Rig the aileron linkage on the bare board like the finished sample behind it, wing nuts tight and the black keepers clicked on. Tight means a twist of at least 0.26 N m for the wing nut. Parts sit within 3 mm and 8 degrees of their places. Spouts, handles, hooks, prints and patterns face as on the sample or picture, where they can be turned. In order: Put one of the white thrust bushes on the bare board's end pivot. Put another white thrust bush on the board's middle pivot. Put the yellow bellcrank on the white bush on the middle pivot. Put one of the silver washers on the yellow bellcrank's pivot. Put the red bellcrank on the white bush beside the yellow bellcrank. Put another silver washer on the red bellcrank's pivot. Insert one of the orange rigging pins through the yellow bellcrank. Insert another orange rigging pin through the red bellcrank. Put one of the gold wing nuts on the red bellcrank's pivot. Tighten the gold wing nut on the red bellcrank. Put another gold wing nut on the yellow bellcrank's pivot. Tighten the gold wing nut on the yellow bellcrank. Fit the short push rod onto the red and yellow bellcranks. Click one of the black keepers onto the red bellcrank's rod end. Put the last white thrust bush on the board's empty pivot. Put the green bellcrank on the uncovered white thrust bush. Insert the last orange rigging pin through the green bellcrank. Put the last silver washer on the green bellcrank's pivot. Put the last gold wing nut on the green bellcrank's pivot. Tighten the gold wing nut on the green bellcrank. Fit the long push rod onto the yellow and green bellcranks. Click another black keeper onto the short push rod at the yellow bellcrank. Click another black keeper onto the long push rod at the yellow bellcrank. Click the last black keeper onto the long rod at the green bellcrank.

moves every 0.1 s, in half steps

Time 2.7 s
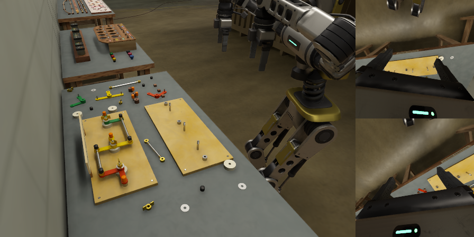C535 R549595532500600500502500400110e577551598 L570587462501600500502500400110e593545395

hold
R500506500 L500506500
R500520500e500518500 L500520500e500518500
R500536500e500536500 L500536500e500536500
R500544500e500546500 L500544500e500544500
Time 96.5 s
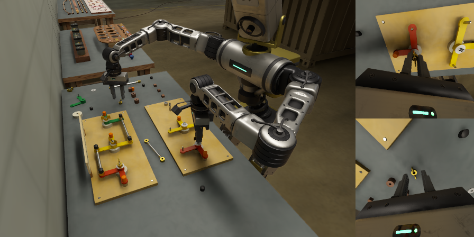C535 R424650509500600500400500510033e477581556 L516643421500600500494500600015e555597361

L500500500500502500500
hold
hold
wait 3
L501502498
L499504497
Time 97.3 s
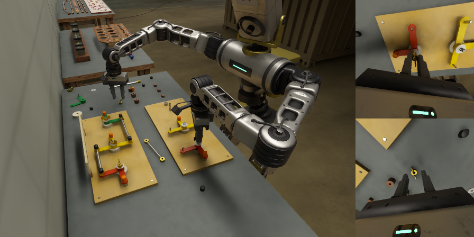C535 R424650509500600500400500510033e477581556 L516643421500600500495500600015e555597361

L500508500
L500510500
L500512500
L500514500
L500512500
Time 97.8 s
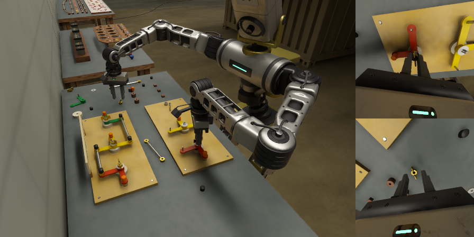C535 R424650509500600500400500510033e477581556 L516646421500600500495500600015e556598361

L501508498
hold
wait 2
L501506498500546500500
L501506498498592499500
L501506498498612499500
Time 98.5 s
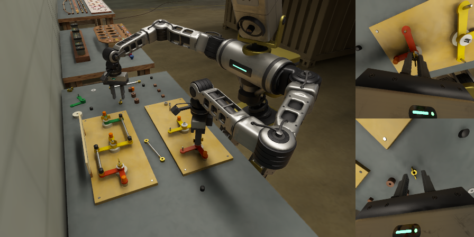C535 R424650509500600500400500510033e477581556 L516646421500600500516500599015e556598361

L501506498498606499531
L500506500498568499500
L500506500500526500500
hold
L500498500
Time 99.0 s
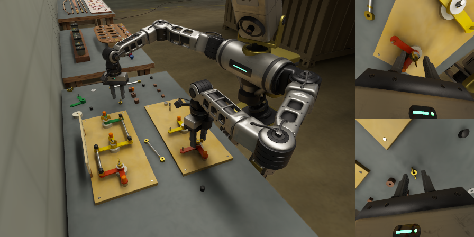C535 R424650509500600500400500510033e477581556 L516647421500600500570500572046e556598361

L502492505
L507488509
L511490510
L509498510
L498500512500494500500
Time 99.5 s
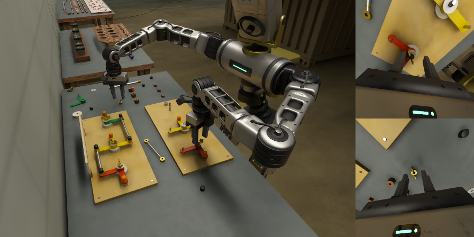C535 R424650509500600500400500510033e477581556 L518645423500600500570500572046e555597361

L488502515500484500500
L485500524500474500500
L490500535500468500500
L502500537500466500500
L518500534500466500500
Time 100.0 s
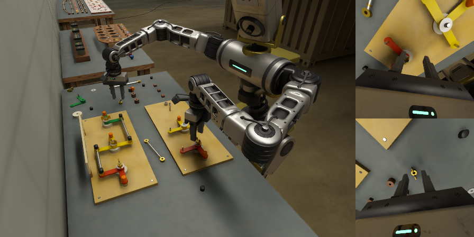C535 R424650509500600500400500510033e477581556 L515645429500600500554500584046e549598366

L524500515502466501500
L528500499502464501500
L527500489501464498500e519498481
L524500481501464498500e521492484
L508500471500464500500e527496478
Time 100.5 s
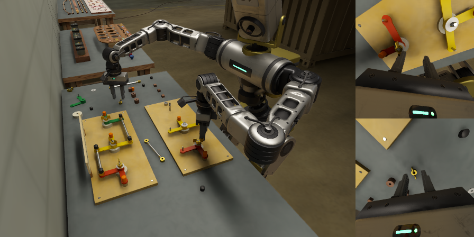C535 R424650509500600500400500510033e477581556 L522645430500600500521500598046e551598364

L489500464500464500500
L472500471498466499500
L460500481498466499500
L452500491500464500500
L451500495499464502500
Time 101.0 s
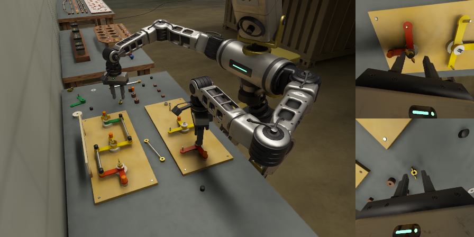C535 R424650509500600500400500510033e477581556 L515645424500600500488500599046e553598363

L460500511499466502500
L472500526500466500500
L489500532500466500500
L504500531502466501500
L517500525502466501500
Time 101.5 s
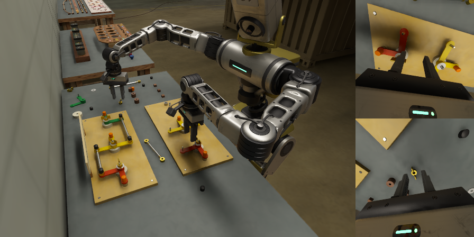C535 R424650509500600500400500510033e477581556 L509645429500600500457500590046e546598368

R500498500 L526500518500466500500
L528500504500464500500
L527500489500464500500
L519500471500464500500
L510502461501466498500
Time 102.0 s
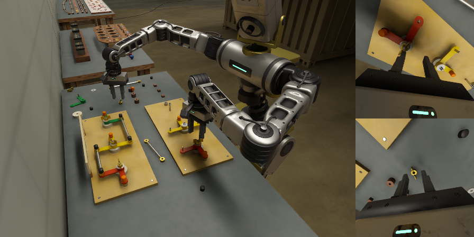C535 R424650509500600500400500510033e477581556 L515645429499600500430499572045e549599366

L494502457501464498500
L477500458500464500500
L468500463498466499500
L464500470498466499500
L461500490499466502500
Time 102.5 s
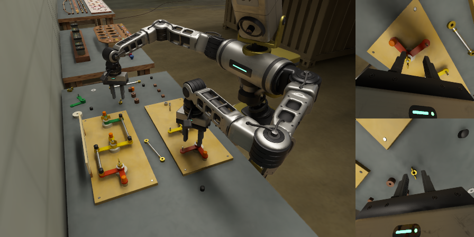C535 R424650509500600500400500510033e477581556 L510645419501600500411501546046e553599362

L463498508499466502500
L478498520499464502500
L494500528500464500500
L506500530500466500500
L511500529502466501500
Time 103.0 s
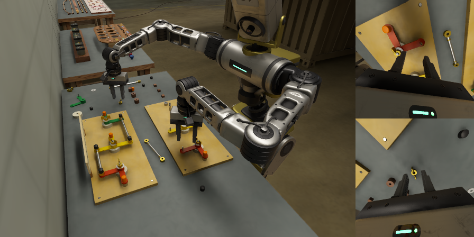C535 R424650509500600500400500510033e477581556 L506645424500600499401500515046e548599367

L524500517502466501500
L534502499500464500500
L534502482500464500500
L526500469500466500500
L517500466501472498500
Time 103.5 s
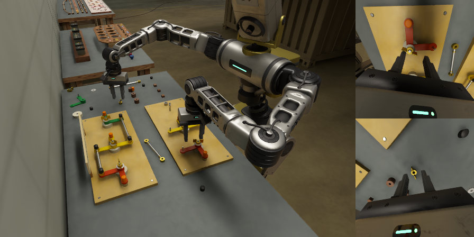C535 R424650510500600500400500510033e477581556 L512645423499600500402499482046e552600363

L511500474501480498500
L513502492
L519504507
L514506509500500500500
L505506504
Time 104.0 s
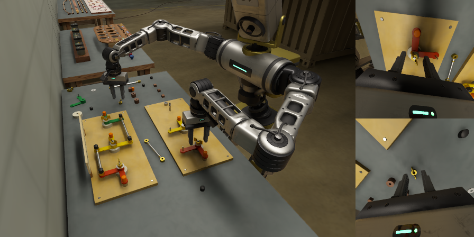C535 R424650509500600500400500510033e477581556 L516646421500600500404500473046e556601361

L499504502
hold
hold
L500500500500500500462
hold
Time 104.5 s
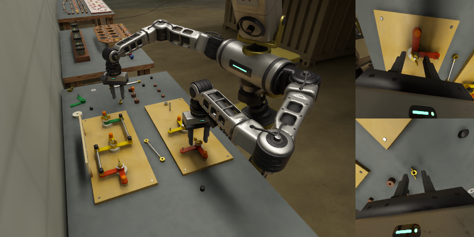C535 R424650509500600500400500510033e477581556 L516646421500600500404500473046e555601361

hold
hold
L500500500500508500500
L500500500500546500500
L500500500498588499500e498488499
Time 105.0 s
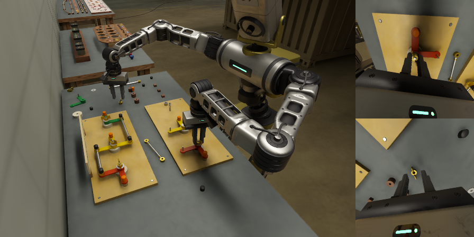C535 R424650509500600500400500510033e477581556 L516646421500600500401500487015e555601361

L500500500498608499500
L500500500498604499500
L500500500500566500500
L500500500500526500500
hold
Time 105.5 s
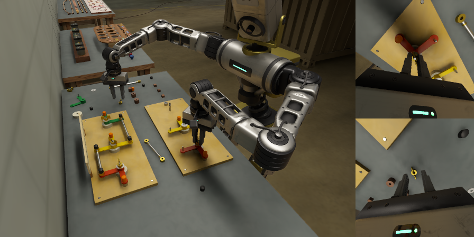C535 R424650509500600500400500510033e477581556 L516647421500600500414500552015e556599361

hold
L500500500498524499500
L500500500498542499500
L500500500500534500500
hold
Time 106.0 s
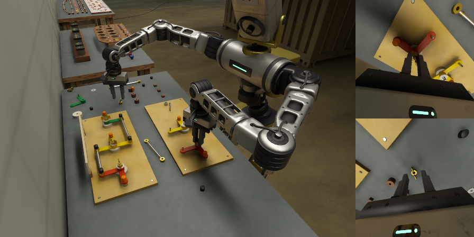C535 R424650509500600500400500510033e477581556 L516647421500600501425500566015e556599361

hold
hold
L500500500499504502532
hold
hold
hold
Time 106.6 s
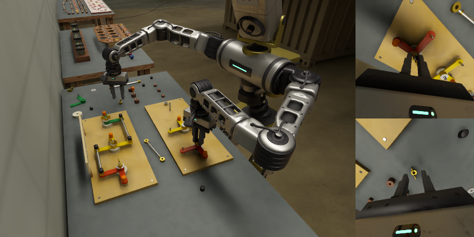C535 R424650509500600500400500510033e477581556 L516647421500600500426500567030e556599361

hold
hold
hold
hold
R502500501500508500500
R502502501500514500500
